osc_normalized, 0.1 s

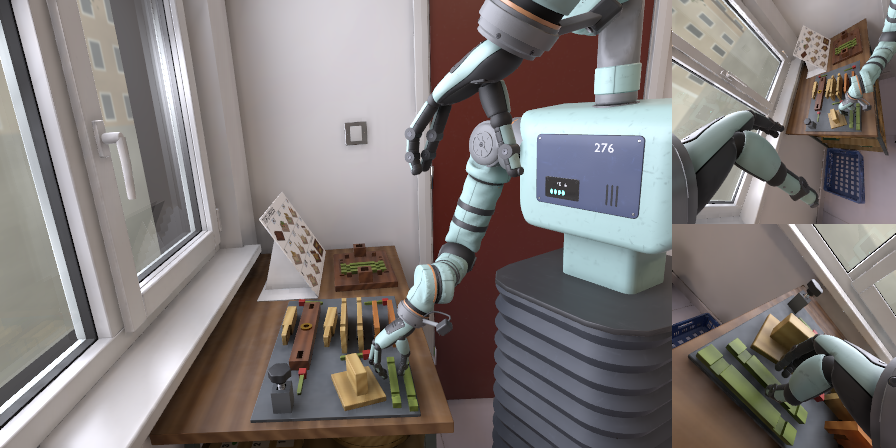R 387 -165 36, -4 2 -100, 90 -42 -4, 21, tips 13 22 105, 18 56 106, 4 56 105. L 479 140 494, 0 0 -100, -34 94 0, 81, tips 13 10 103, 18 -89 104, 3 -90 105. Base. Camera 772 461 557, -40 -88 -27, -90 43 -8

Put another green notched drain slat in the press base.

[0.001, -0.002, -0.028, 0.000, 0.000, 0.000, 0.46, 0.000, 0.000, 0.000, 0.000, 0.000, 0.000, 0.000, 0.000, 0.000, 0.000, 0.000, 0.000, 0.000, 0.000, 0.000, -1.00, 0.000, 0.000, 0.000, 0.000, 0.000, 0.000, 0.000, 0.000, 0.000, 0.000, 0.000, 0.000]
